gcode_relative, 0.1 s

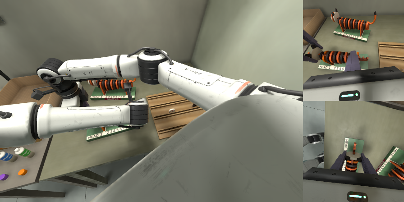R 542 6 128, 0 0 -100, 94 -35 0, 56. L 482 -156 140, 71 -11 -70, -15 -99 0, 0. Base. Head -38 49. Camera 130 -47 588, 52 -40 -76, -61 -79 0

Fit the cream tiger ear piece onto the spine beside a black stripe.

T1 G91 G1 X-0.3 Y0.3 Z1.0 A0.0 B0.0 C0.0 S47.0
